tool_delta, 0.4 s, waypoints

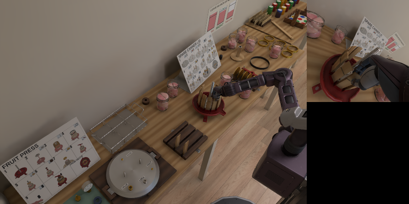R 383 1160 1094, 0 100 4, -22 -4 97, 10, tips 12 27 104, 20 49 106, 6 50 105, -8 34 52, -18 33 47. Base. Camera 1331, 0 74 68, 100 0 0

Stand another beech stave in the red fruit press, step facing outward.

R500500500501500500511t500496500i500507500m500506500r500500503l500499502 B500500500
